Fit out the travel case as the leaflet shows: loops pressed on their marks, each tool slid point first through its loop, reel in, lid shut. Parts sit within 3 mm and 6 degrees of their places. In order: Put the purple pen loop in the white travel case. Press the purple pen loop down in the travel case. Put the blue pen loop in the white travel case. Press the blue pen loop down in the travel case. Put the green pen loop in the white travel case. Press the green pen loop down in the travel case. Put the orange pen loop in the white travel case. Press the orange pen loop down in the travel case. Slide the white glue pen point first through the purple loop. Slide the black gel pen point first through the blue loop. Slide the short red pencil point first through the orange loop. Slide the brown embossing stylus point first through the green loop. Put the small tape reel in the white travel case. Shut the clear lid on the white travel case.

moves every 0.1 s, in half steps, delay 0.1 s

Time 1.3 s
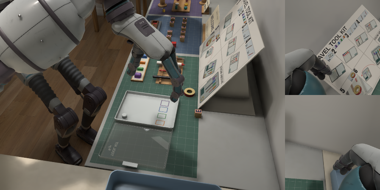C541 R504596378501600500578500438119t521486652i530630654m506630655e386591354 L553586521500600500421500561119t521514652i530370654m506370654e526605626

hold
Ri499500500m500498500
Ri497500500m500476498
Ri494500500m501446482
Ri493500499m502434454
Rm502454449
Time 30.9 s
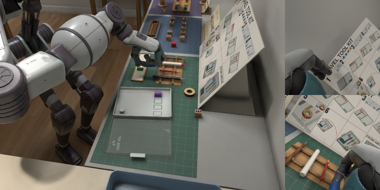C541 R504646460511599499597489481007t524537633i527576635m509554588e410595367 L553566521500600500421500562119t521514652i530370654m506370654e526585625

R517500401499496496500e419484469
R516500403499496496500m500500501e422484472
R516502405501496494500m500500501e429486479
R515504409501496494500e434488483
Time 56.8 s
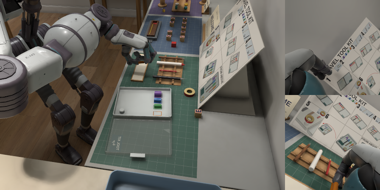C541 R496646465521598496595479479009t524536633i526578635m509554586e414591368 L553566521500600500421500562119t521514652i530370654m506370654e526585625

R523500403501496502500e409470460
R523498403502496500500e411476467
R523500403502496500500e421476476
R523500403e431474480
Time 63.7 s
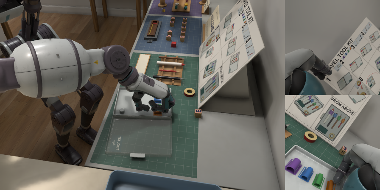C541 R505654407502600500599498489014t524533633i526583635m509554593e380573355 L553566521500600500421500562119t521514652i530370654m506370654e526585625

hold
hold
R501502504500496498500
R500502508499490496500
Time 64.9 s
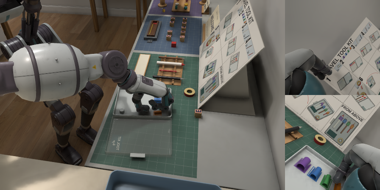C541 R506656410507600500600493501014t524533633i526583635m509554593e378574355 L553566521500600500421500561119t521514652i530370654m506370654e526585625

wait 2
R500500498
R499500496
R499500496
R499500496
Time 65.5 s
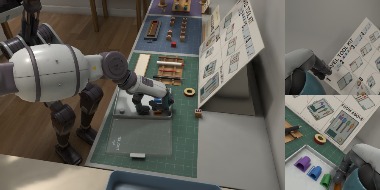C541 R506656410507600501600493501014t524533633i526583635m509554593e378574355 L553566521500600500421500561119t521514652i530370654m506370654e526585625

hold
hold
hold
R500494500
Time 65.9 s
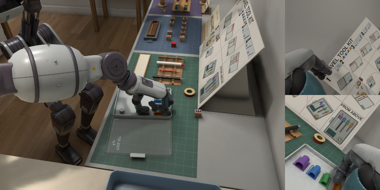C541 R505656409507600501600493501014t524533633i526583635m509554593e378574355 L553566521500600500421500561119t521514652i530370654m506370654e526585625

R500488502500502500500
R500486498500504502500
R501490494499508504500
R502494492499510504500
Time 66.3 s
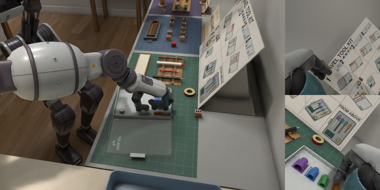C541 R505654409506600500600494499014t524533633i526583635m509554593e378573355 L553566521500600500421500561119t521514652i530370654m506370654e526585625

R500498492501510504500
R500498492501510504500
R499498494499510504500
R501498496499506504500
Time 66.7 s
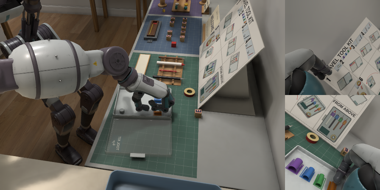C541 R505654407503600501600497491014t524533633i526583635m509554593e379573355 L553566521500600500421500561119t521514652i530370654m506370654e526585625

hold
R500500500
hold
hold
hold
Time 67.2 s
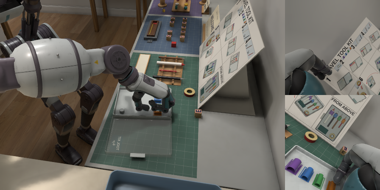C541 R505653407501600500599499490014t524533633i526583635m509554593e380573355 L553566521500600500421500562119t521514652i530370654m506370654e526585625

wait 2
R494506501500502500500
R490512500
R492514500
R498512500
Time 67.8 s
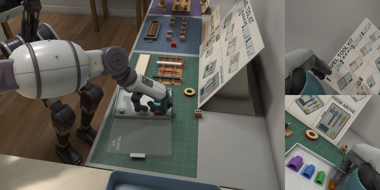C541 R504655407501600500599499489014t524533633i526583635m509554593e379573355 L553566521500600500421500562119t521514652i530370654m506370654e526585625

R500514500i500501501e504502501
R500516500e506502501
R498516501e504504501
Ri499502503e504506501
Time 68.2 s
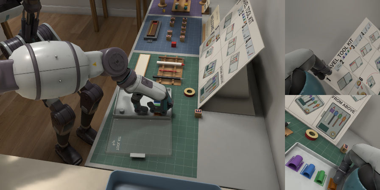C541 R504655407502600500599498489014t524533633i526582633m509554593e379574355 L553566522500600500421500561119t521514652i530370654m506370654e526585625

R498514501500500502500i499502503
Ri499502504
Ri499503504
hold
R498512500t500502500i500501503
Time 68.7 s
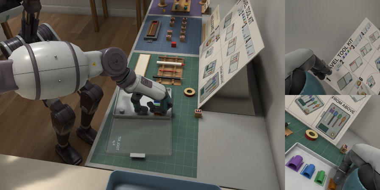C541 R504655407503600500599497488014t524533633i526582634m509554593e378574355 L553566522500600500421500561119t521514652i530370654m506370654e526585625

R498492500t500505500i500497502
R501468504501496504500t500502499i500499500m500500499
R509452525501486502500t500502499i500498498m500500497e510462500
R514452546503474503500i500499499m500499496
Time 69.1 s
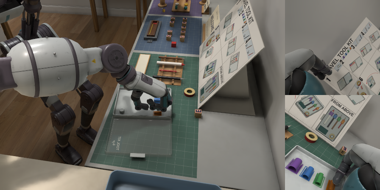C541 R504651408502600500600498491010t524537633i526580635m509554592e378572355 L553566521500600500421500561119t521514652i530370654m506370654e526585625

R517472559503466503500t500499501i500499501m500500501
R519490562503464503500i500501501
R520498562505464503500t500501500i500499500m500501501
R520498562505464503500t500501500m500501501e551486512
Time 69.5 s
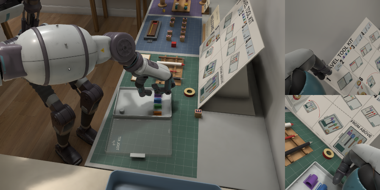C541 R508646421499600502599500516010t524536633i526580635m509554592e385567356 L553566521500600500421500561119t521514652i530370654m506370654e526585625

R518498564505462503500
R518496564505462503500t500502499i500498499m500500498
R518498564505464503500m500499496
R519500562505464505500t500500501i500500501m500500501
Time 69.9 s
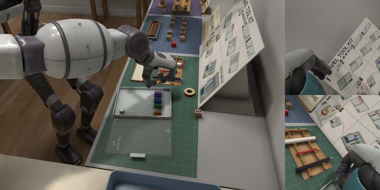C541 R512645435496600505591502542008t524538633i526578635m509555591e396565359 L553566521500600500421500561119t521514652i530370654m506370654e526586625

R519500562505464505500t500500501i500500501m500500502e557514519
R520498564505464503500t500501500i500499500m500500499e557518521
R520498564505464503500t500501500i500500499m500500501e558524524
R520498564505464503500i500501500e563528529
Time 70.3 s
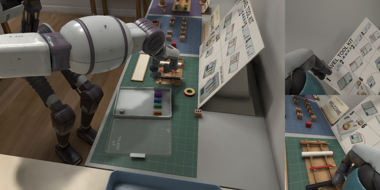C541 R515645449491599506575503566007t524539633i526577635m509554591e409568363 L553566521500600500421500561119t521514652i530370654m506370654e526585625

R518498564505464503500t500499500e561530530
R518498564505464503500i500500501e564530535
R518500564503462503500e567530540
R520500564503464503500e564528542
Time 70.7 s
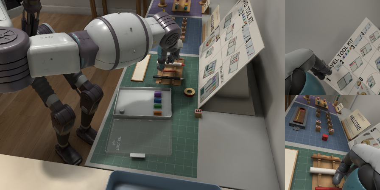C541 R519644463487599506555502584008t524538633i526579636m509554593e422574370 L553566521500600500421500561119t521514652i530370654m506370654e526585625

R520498564505466503500e565524546
R519504562503468503500
R512520544501476502500
R507536524501484502500
